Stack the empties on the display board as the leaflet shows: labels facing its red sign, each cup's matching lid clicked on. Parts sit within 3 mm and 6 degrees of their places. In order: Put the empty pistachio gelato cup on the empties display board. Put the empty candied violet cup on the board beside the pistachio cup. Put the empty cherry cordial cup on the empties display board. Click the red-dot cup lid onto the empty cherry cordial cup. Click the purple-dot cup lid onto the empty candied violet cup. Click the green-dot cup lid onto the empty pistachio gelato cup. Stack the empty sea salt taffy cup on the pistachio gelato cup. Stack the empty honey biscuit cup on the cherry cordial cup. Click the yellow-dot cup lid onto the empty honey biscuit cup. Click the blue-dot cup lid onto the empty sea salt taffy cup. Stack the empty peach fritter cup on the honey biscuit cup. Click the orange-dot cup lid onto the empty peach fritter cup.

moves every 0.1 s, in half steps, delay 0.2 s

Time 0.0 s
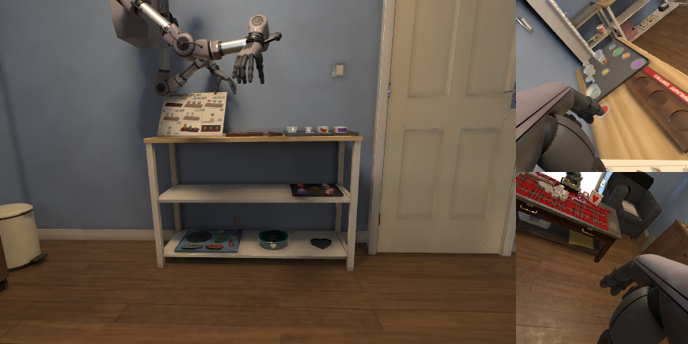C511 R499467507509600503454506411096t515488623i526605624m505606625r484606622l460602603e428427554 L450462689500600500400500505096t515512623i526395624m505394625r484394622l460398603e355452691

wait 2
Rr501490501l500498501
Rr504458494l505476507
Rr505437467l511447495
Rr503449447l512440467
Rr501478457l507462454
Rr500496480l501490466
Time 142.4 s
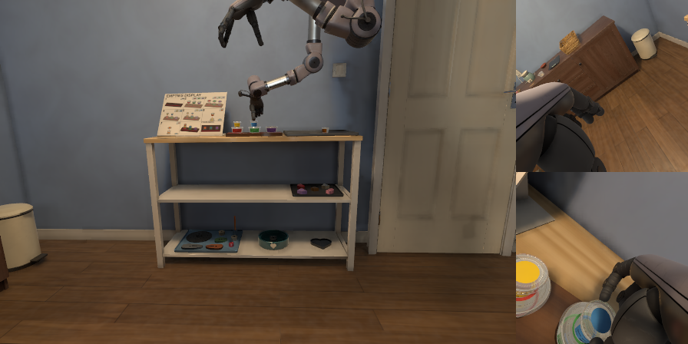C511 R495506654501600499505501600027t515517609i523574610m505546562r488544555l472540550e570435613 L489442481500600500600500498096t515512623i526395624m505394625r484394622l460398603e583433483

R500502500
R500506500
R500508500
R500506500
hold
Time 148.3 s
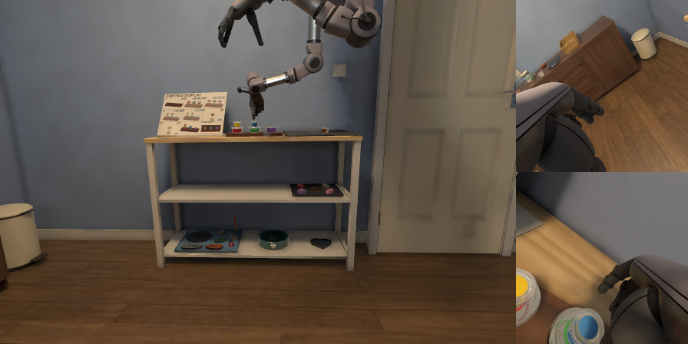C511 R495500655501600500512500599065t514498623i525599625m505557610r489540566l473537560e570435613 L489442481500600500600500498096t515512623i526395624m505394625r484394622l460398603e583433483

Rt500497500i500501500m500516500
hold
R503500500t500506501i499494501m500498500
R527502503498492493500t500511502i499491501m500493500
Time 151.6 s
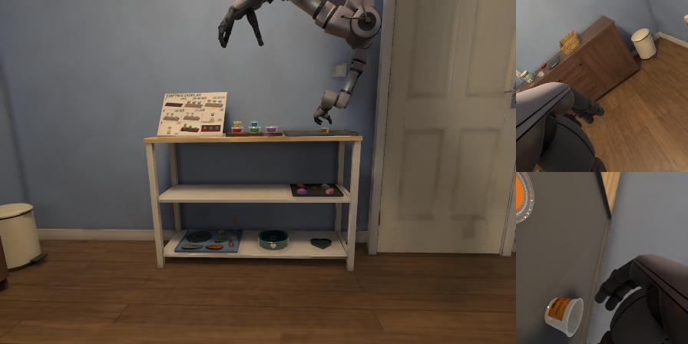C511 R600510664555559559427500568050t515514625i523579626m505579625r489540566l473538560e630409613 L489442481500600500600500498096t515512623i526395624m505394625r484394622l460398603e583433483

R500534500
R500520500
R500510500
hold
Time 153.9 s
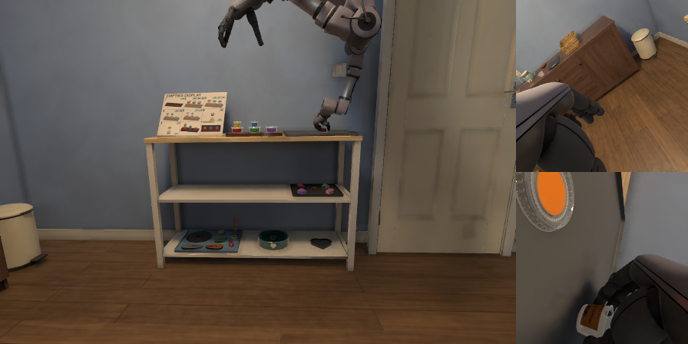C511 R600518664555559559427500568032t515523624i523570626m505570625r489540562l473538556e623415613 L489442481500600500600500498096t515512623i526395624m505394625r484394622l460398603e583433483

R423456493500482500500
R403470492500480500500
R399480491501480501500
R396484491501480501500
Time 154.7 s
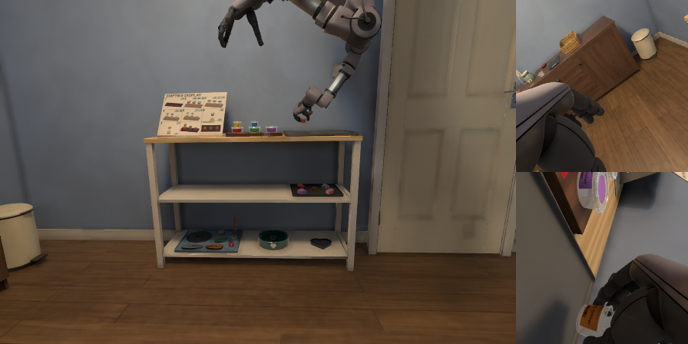C511 R568504661539559570413500549032t515522625i522569626m505570625r488541560l473539555e624415612 L489442481500600500600500498096t515512623i526395624m505394625r484394622l460398603e583433483

R399486491500478500500
R399484491500478500500
R396484491500480500500
R395486492499480501500
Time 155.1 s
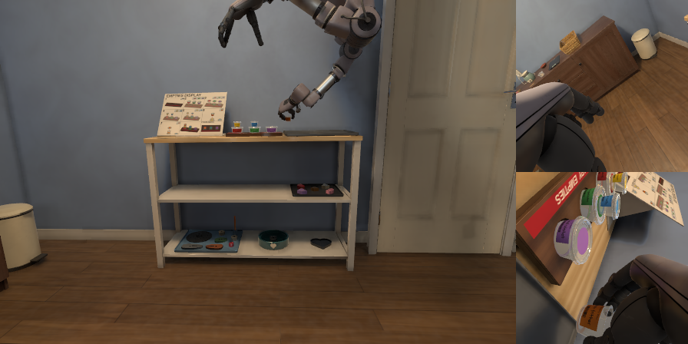C511 R542501659527559576406500533032t515522625i522569626m505570625r488541560l473539555e616420612 L489442481500600500600500498096t515512623i526395624m505394625r484394622l460398603e583433483

R399486491499480501500
R398484492500480500500
R398484492501480501500
R398486492499478501500
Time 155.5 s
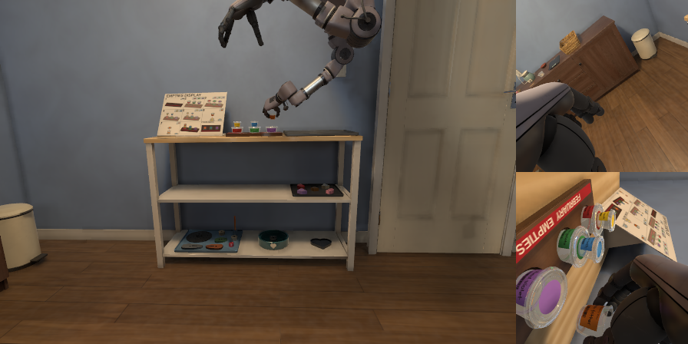C511 R519498658515560579402500519032t515523625i522569626m505570625r488541560l473539555e606426612 L489442481500600500600500498096t515512623i526395624m505394625r484394622l460398603e583433483

R400486492499478501500
R396484491500480500500
R398486492500480500500
R398490492499480501500
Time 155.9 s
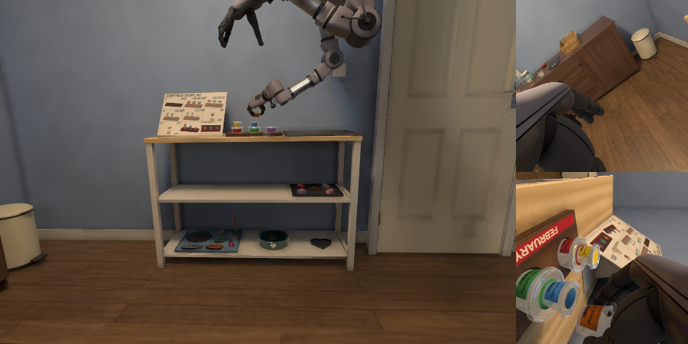C511 R496494656503559580400500503032t515523625i522569626m505570625r488541560l473539555e594431612 L489442481500600500600500498096t515512623i526395624m505394625r484394622l460398603e583433483

R405496493499480501500
R425506495500484500500
R450516496500490500500
R474514499500494500500
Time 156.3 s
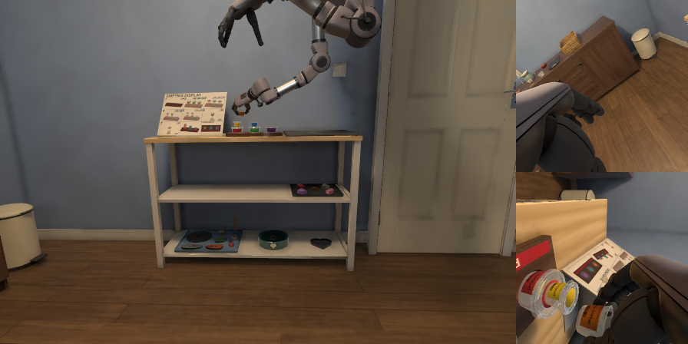C511 R477493654492559580400500491032t515523625i522569626m505570625r488541560l473539555e579434613 L489442481500600500600500498096t515512623i526395624m505394625r484394622l460398603e583433483

R493506499
hold
hold
R500510503494500498500
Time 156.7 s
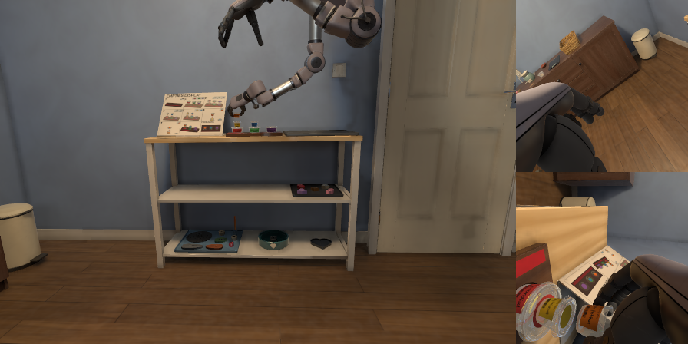C511 R470495654488559580401500486032t515523625i522569626m505570625r488541560l473539555e573435614 L489442481500600500600500498096t515512623i526395624m505394625r484394622l460398603e583433483

R500522506490502496500
R499522504
R500518500
R501512499
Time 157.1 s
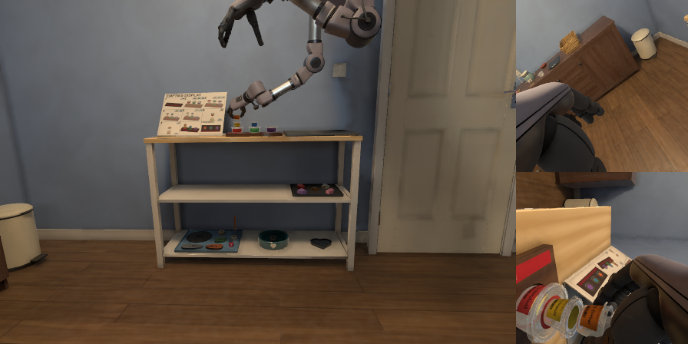C511 R470498654490563577401501486032t515523625i522569626m505570625r488541560l473539555e572435614 L489442481500600500600500498096t515512623i526395624m505394625r484394622l460398603e583433483

R500508500
hold
hold
hold
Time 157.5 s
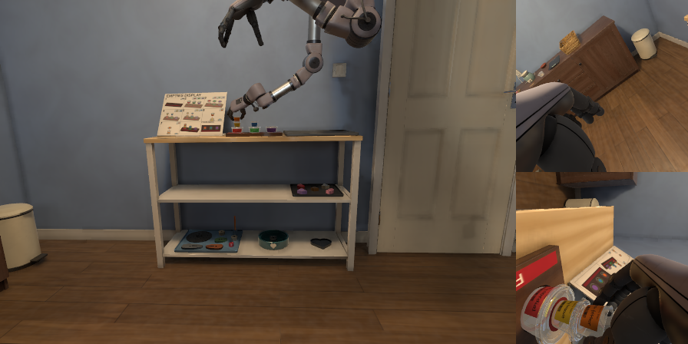C511 R470501654490563577401501486032t515523625i522569626m505570625r488541560l473539555e570435615 L489442481500600500600500498096t515512623i526395624m505394625r484394622l460398603e583433483

Rt501502500i500499500m500499500
Rt501500500i500499500m500499500
Rt500499500i500501500m500501500
hold
Rt500499500i500502500m500502500
R500498500t500499500m500502500
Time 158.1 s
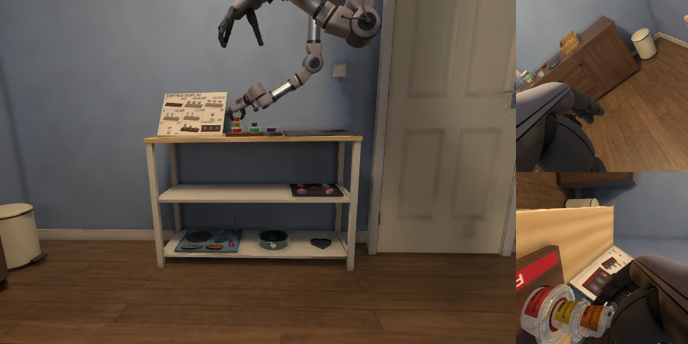C511 R470501654490563577401501486033t515522625i522569626m505570626r488541560l473539555e570435615 L489442481500600500600500498096t515512623i526395624m505394625r484394622l460398603e583433483

Rt500495500i500505500m500505500
Rt500492500i501509500m500508500r500499503l500499502
Rr500499504l500499503
Rr500499504l500499503
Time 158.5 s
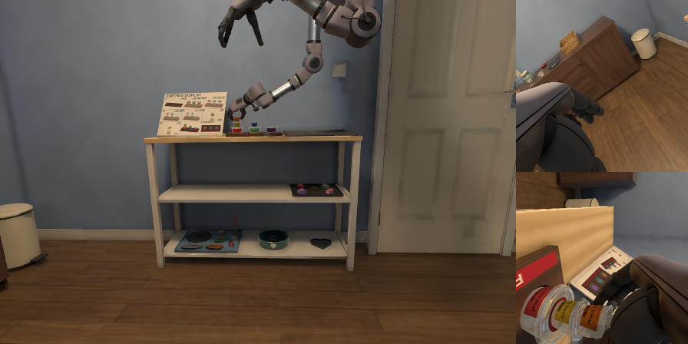C511 R470500654490563577401501486038t515520625i523572626m505574626r488541560l473539555e570435615 L489442481500600500600500498096t515512623i526395624m505394625r484394622l460398603e583433483

Rr500500503l500500502
hold
R500496500l500500501
R500486500
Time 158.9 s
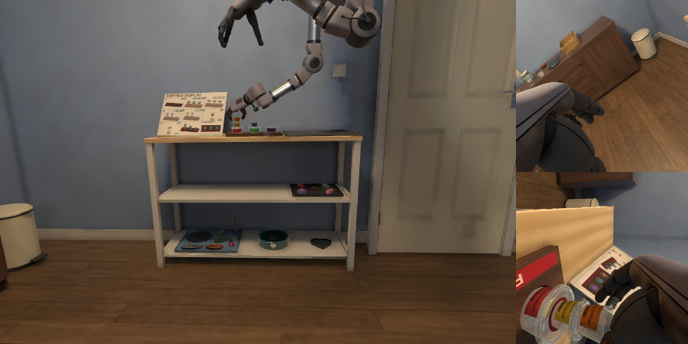C511 R470500654490563577401501486052t515513625i523580626m505580626r489540565l473538558e570435615 L489442481500600500600500498096t515512623i526395624m505394625r484394622l460398603e583433483

R501480499
R501482499
R500484500
R499480501
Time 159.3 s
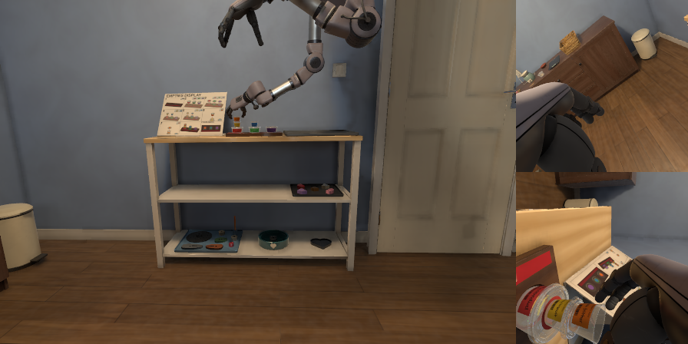C511 R470497654490563577401501486053t515513625i523580626m505580626r489540566l473537559e572435614 L489442481500600500600500498096t515512623i526395624m505394625r484394622l460398603e583433483

R500480500
hold
hold
hold
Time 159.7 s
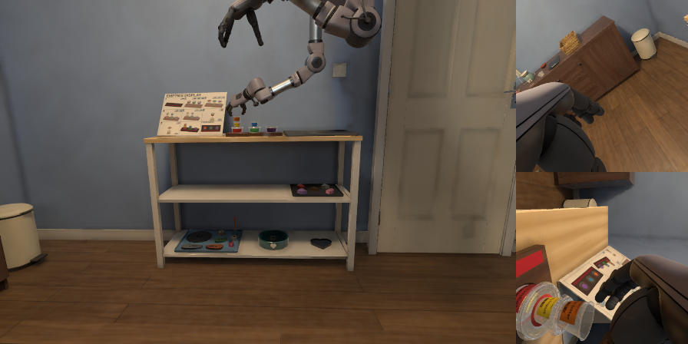C511 R470494654490563577401501486053t515513625i523580626m505580626r489540566l473537559e573435613 L489442481500600500600500498096t515512623i526395624m505394625r484394622l460398603e583433483

hold
hold
R499498501
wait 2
R499500501
hold
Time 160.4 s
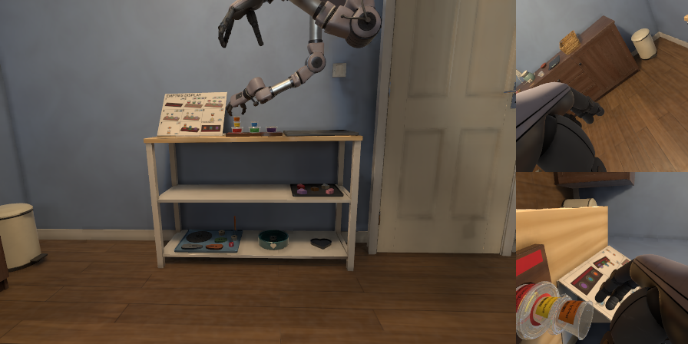C511 R470493654490563577401501486053t515513625i523580626m505580626r489540566l473537559e573435613 L489442481500600500600500498096t515512623i526395624m505394625r484394622l460398603e583433483

hold
Ri500502500m500499499
Rt500494501i501508501m500489495
Rt500485501i501516501m500474480
Rt500479499i502520499m500468463
Rt500482497i501516497m500478458
Ri501508498m500490471
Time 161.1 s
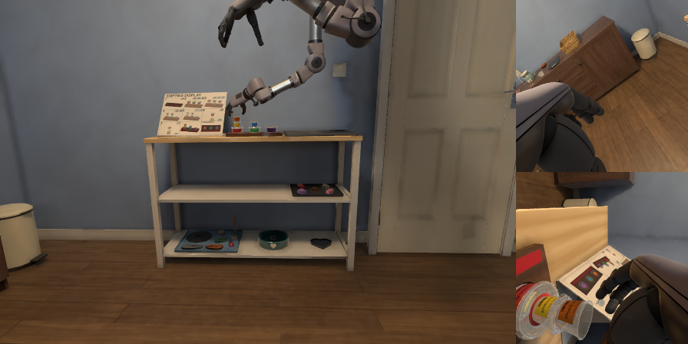C511 R469493655490563577401501486057t515506626i524589627m505567618r489540566l473537559e573435614 L489442481500600500600500498096t515512623i526395624m505394625r484394622l460398603e583433483

hold
Rm500499496
hold
R504488498t501508502i500497501m500500499
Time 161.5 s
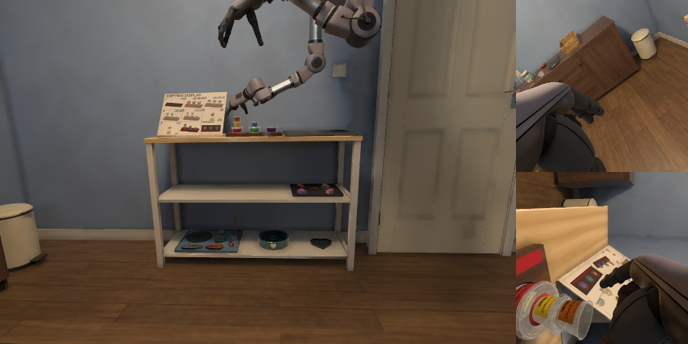C511 R469493654490563577401501486071t515489623i526605625m505544576r489540566l473537559e573435614 L489442481500600500600500498096t515512623i526395624m505394625r484394622l460398603e583433483

R510462498t500512502i499494501
R531454495493506499500t500514501i499491501
R566476492484518500500t500512496i499490500
R590504489480524498500t500510491i499490498
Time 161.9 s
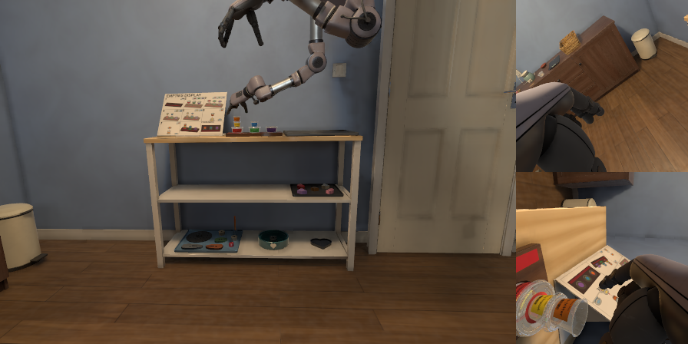C511 R470490654490563577401501486063t515495624i526602626m505544574r489540566l473537559e575435613 L489442481500600500600500498096t515512623i526395624m505394625r484394622l460398603e583433483

R600518487477526499500t500507490i499490493
R598524488476528500500t500504493i499490489
R598526488477528501500t500504494i500496493
R600528490476528503500i500496493
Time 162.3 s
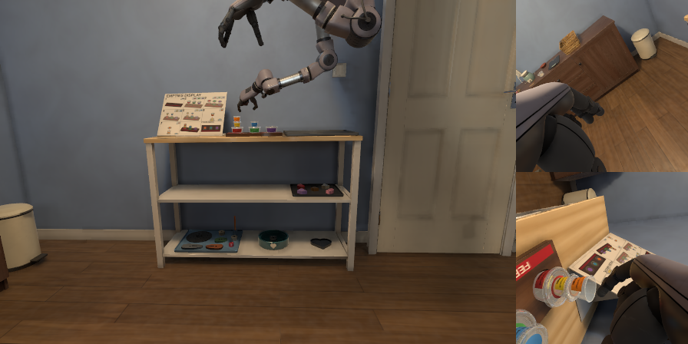C511 R488489652501574568400500501041t515510617i524587623m505543574r489540566l473537559e589433610 L489442481500600500600500498096t515512623i526395624m505394625r484394622l460398603e583433482

R600528490476526503500t501505499i500496500m500500499
R599526491478526504500t500500499i500499499m500500499
R600528490478526507500i500500498m500500501
R601528488478526507500m500500501
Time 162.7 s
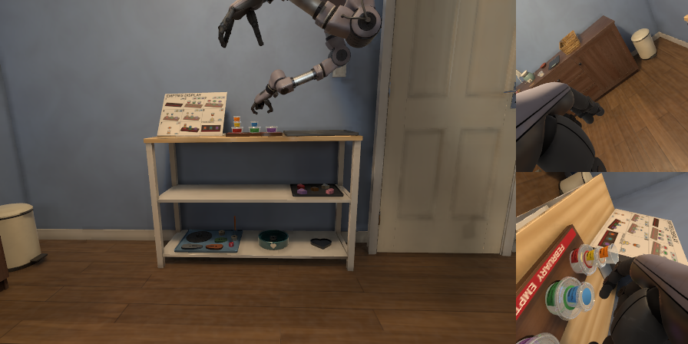C511 R510495649512585552402500521033t515514611i524579614m505544574r489540566l473537559e604428609 L489442481500600500600500498096t515512623i526395624m505394625r484394622l460398603e583432482

R600526490478526507500t500499500
R601528491478528510500
R601530491479526511500
R601530488478526513500
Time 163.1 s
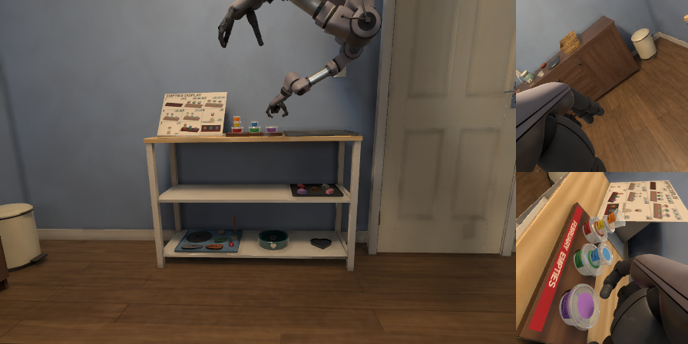C511 R531501646515593534408500540033t515513611i524579612m505543575r489540566l473537559e618419611 L489442481500600500600500498096t515512623i526395624m505394625r484394622l460398603e583432482

R598528488480526514500
R596526491481526512500
R586524491484522512500
R579524492485520511500
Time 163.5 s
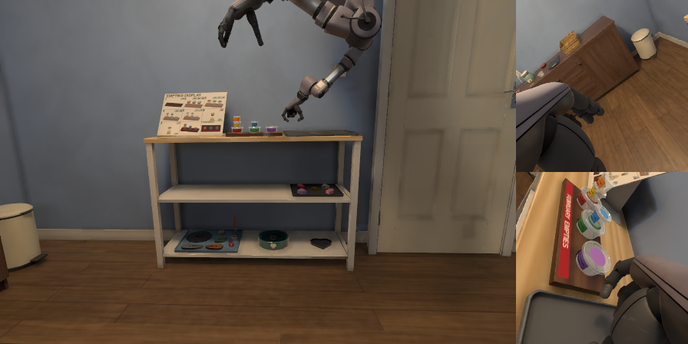C511 R553507643511598517418500557033t515513611i524579612m505543575r489540566l473537559e630409614 L489442481500600500600500498096t515512623i526395624m505394625r484394622l460398603e583433482

R572524491487518512500
R562524493488516511500
R549526496489514509500
R534522495492510506500
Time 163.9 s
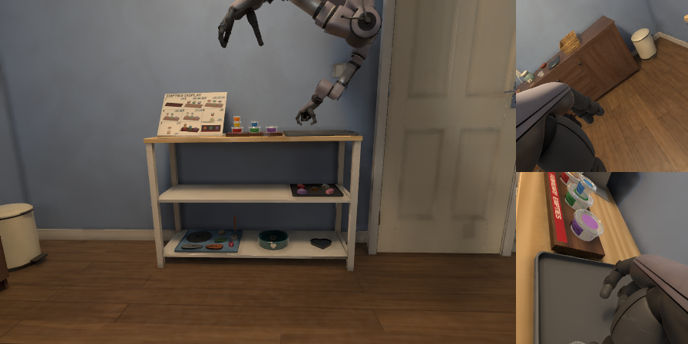C511 R571513640504600505428500569033t515513611i524579612m505543575r489540566l473537559e636402618 L489442481500600500600500498096t515512623i526395624m505394625r484394622l460398603e583433482

R515512498
hold
hold
R500500500500502500500
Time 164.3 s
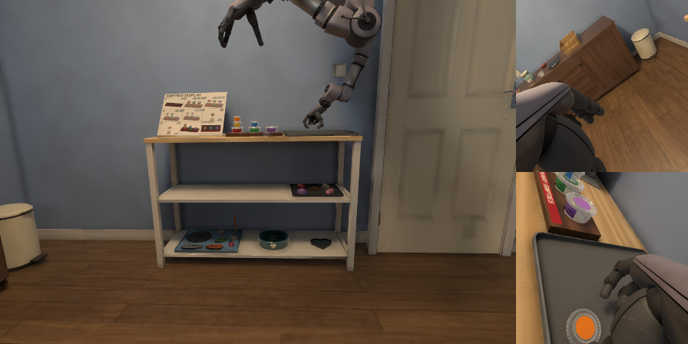C511 R578517639500600500433500574033t515513611i524579612m505543575r489540566l473537559e636401621 L489442481500600500600500498096t515512623i526395624m505394625r484394622l460398603e583433483

hold
R500500500500500500500
R500508500
R499524499
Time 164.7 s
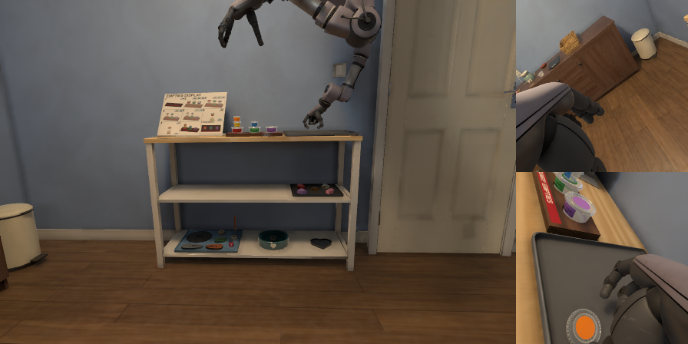C511 R578517639500600500433500575033t515513611i524579612m505543575r489540566l473537559e636401620 L489442481500600500600500498096t515512623i526395624m505394625r484394622l460398603e583433483

R500534497
R499532499
R501524501
R500516500
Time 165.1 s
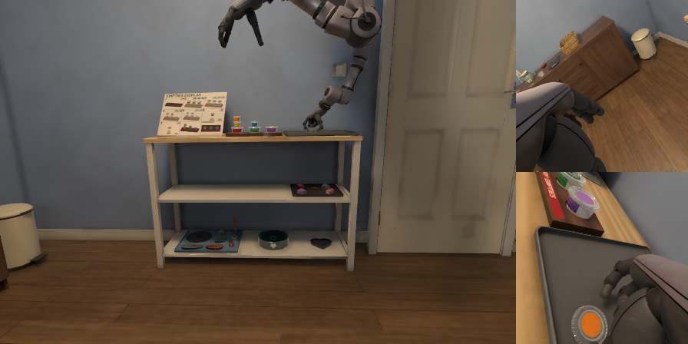C511 R578522639500600500433500574033t515513611i524579612m505543575r489540566l473537559e634404620 L489442481500600500600500498096t515512623i526395624m505394625r484394622l460398603e583433483

R500510500
hold
hold
Rt500503498i500497498
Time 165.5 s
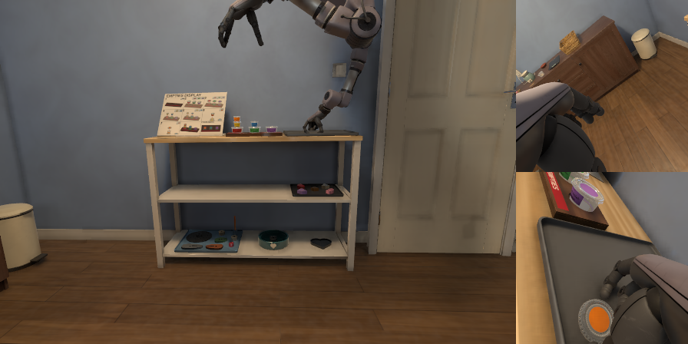C511 R578525639500600500433500574033t515513611i524579612m505543575r489540566l473537559e631406621 L489442481500600500600500498096t515512623i526395624m505394625r484394622l460398603e583432483

Rt500505498i500495498
Rt500505498
Rt500504499i500496500
Ri500499500
Rt501506499i500496499m500500499r500500499
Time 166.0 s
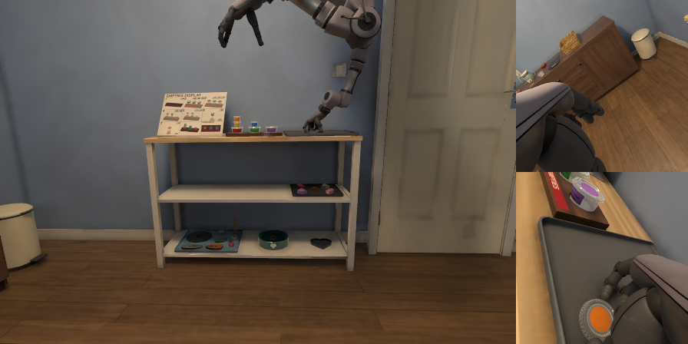C511 R578526639500600500433500574027t515517609i523575610m505543575r489540566l473537559e631407621 L489442481500600500600500498096t515512623i526395624m505394625r484394622l460398603e583433483

Ri500496498m500500498r500500498l500500499
Rt500505499m500500497l500500498
Rt500505499i499495498r500500498
R500498500t500506499i499494499m500500498l500501498
Rt501507499i500493498m500500498r500501498
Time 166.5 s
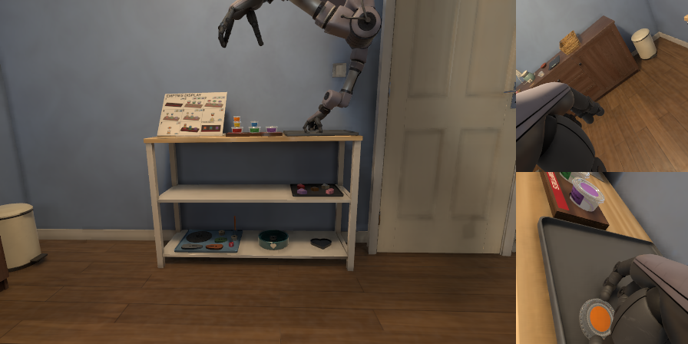C511 R578525639500600500433500574025t516519609i523575610m505544573r489540564l473537558e631406621 L489442481500600500600500498096t515512623i526395624m505394625r484394622l460398603e583433483

R500496500
R494486500500502500500t501508498i499492497l500500499
R485466502500506500500
R463454505501510501500t501510497i499490497m500500499r500500499
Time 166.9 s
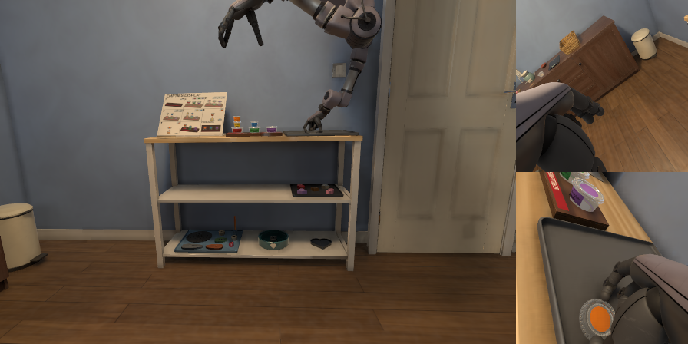C511 R578525639500600500433500574025t515519609i523574610m505544570r489541562l473538556e632406621 L489442481500600500600500498096t515512623i526395624m505394625r484394622l460398603e583433483

R435454510501516501500
R410460514500520500500t501511497i499489496m500500498r500500499l500500499
R402466514501520499500
R396468515501520499500t502513497i499488496r500500499
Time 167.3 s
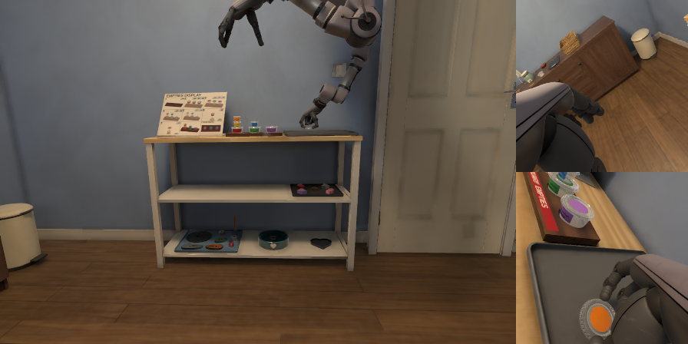C511 R570516640499600500439500579025t515519609i523575610m505544569r488541561l473538556e634404617 L489442481500600500600500498096t515512623i526395624m505394625r484394622l460398603e583432483

R393470515501522499500
R393470515503522500500t502514496i499486495m500500499l500501499
R393470515503522500500
R393470515500522500500t502515495i499485494r500500499
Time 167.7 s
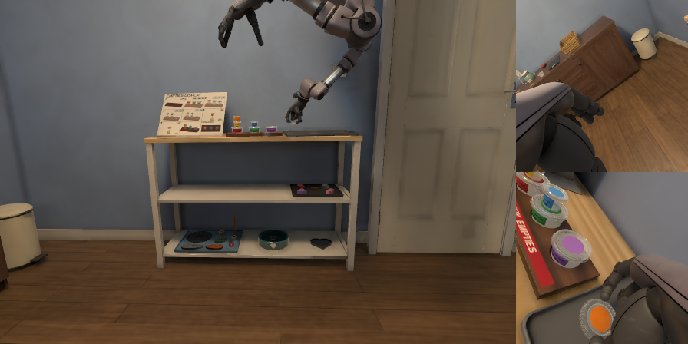C511 R548509643500600499452501588025t515519609i523575610m505544568r488541560l473538555e626413612 L489442481500600500600500498096t515512623i526395624m505394625r484394622l460398603e583433483

R395470516500522500500
R398470516501522499500t502517495i499484494m500501499r500501499l500500499
R393470515501522499500
R395470516503522500500t502518495i498482493r500501499
